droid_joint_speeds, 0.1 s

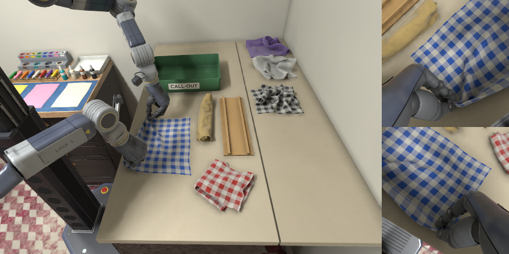R joints 65 43 -110 105 38 -76 52, 339 -119 37, -47 13 -87, 88 7 -47, 0, tips 15 37 125, 25 49 125, 7 53 126, -10 43 57, -22 42 52. L joints 42 63 -113 96 56 -61 59, 381 92 37, -48 -7 -87, -87 16 46, 0, tips 15 -36 126, 25 -49 125, 6 -49 125, -10 -43 56, -22 -42 51. Torso joints 783. Base. Camera 602 -599 641, -8 71 -70, 100 4 -7

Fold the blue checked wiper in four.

[0.01, -0.01, -0.03, 0.04, -0.09, -0.02, 0.08, 0.66, -0.001, -0.090, 0.003, -0.008, 0.075, -0.003, 0.003, 0.081, -0.002, 0.000, -0.009, 0.032, 0.004, -0.010, 0.033, 0.02, 0.00, -0.02, 0.05, -0.08, 0.00, 0.06, 0.68, -0.003, 0.118, 0.008, -0.004, -0.102, -0.001, -0.003, -0.089, 0.003, 0.000, 0.006, 0.019, 0.005, 0.010, 0.017, 0.000, 0.000, 0.000, 0.00]
